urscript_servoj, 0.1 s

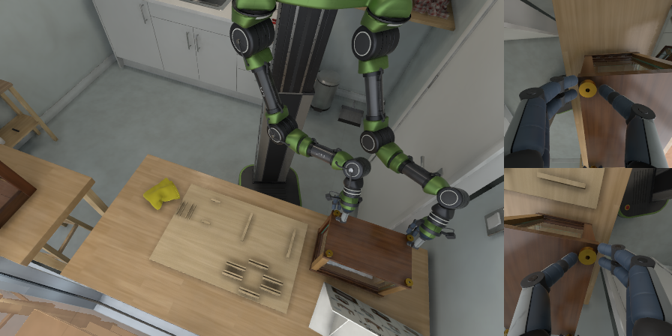R joints -43 28 82 -29 -82 -135, 547 147 1069, -1 0 -100, -100 8 1, 29, tips 0 -24 145, 12 23 147, -12 23 147. L joints 24 31 78 31 -84 129, 653 419 1070, -1 0 -100, 87 -50 -1, 30, tips 0 24 146, 12 -23 146, -12 -23 146. Torso joints 786. Base. Camera 973 -274 2038, -55 7 -83, 3 100 6
servoj([-0.7544, 0.4858, 1.4299, -0.4989, -1.4310, -2.3606]) # right
rq_move(196) # right
set_thumb([0.000, -0.024, 0.145]) # right
set_index([0.012, 0.023, 0.147]) # right
set_middle([-0.012, 0.023, 0.147]) # right
servoj([0.4226, 0.5355, 1.3537, 0.5424, -1.4585, 2.2565]) # left
rq_move(194) # left
set_thumb([0.000, 0.024, 0.146]) # left
set_index([0.012, -0.023, 0.146]) # left
set_middle([-0.012, -0.023, 0.146]) # left
set_torso([0.786])
set_base([0.000, 0.000, 0.0000])

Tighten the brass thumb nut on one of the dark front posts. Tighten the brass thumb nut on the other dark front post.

servoj([-0.7019, 0.4329, 1.5130, -0.2070, -1.2769, -2.8373]) # right
rq_move(211) # right
set_thumb([0.000, -0.020, 0.145]) # right
set_index([0.012, 0.018, 0.147]) # right
set_middle([-0.012, 0.018, 0.147]) # right
servoj([0.3771, 0.4717, 1.4552, 0.2775, -1.2818, 2.7279]) # left
rq_move(208) # left
set_thumb([0.000, 0.020, 0.146]) # left
set_index([0.012, -0.019, 0.146]) # left
set_middle([-0.012, -0.020, 0.146]) # left
set_base([0.000, 0.000, 0.0002])
